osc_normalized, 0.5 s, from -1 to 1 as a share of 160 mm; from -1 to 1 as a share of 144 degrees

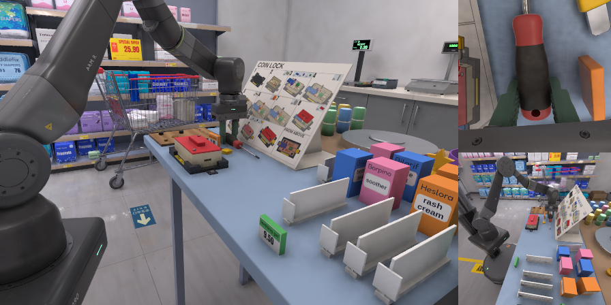R 497 402 13, 0 0 -100, -93 -36 0, 31. Base. Camera 370 -440 266, 14 93 -33, 99 -14 3

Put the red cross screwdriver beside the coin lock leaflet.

[-0.002, 0.000, 0.014, 0.000, 0.000, 0.000, 0.21, 0.000, 0.000, 0.000]
